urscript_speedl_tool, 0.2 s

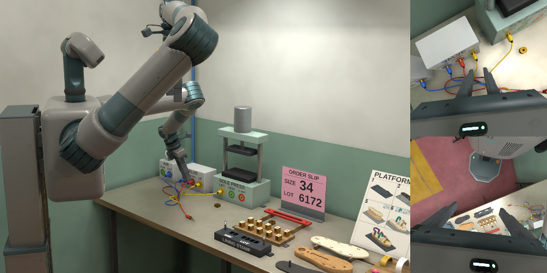R -100 229 1514, 0 100 0, -25 0 97, 128. L -86 733 2203, 33 93 17, 45 0 -89, 29. Base. Camera 832, 0 23 97, 100 0 0

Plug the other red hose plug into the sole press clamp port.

speedl(in_tool([0.000, 0.000, 0.000, 0.00, 0.00, 0.00]), a=5) # right
rq_move(0) # right
speedl(in_tool([-0.038, 0.126, -0.034, -0.25, 0.01, 0.65]), a=5) # left
rq_move(197) # left
set_base([0.000, 0.000, 0.00])
